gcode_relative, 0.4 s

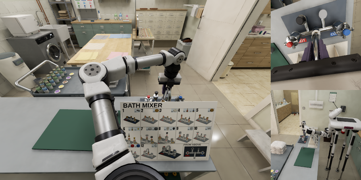R 719 -184 1036, 1 0 -100, -4 -100 0, 19. Base. Camera 254 0 1461, 75 0 -66, 0 -100 0

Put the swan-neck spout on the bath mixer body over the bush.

G91 G1 X-0.3 Y-0.4 Z-20.6 A0.0 B0.0 C0.0 S9.8
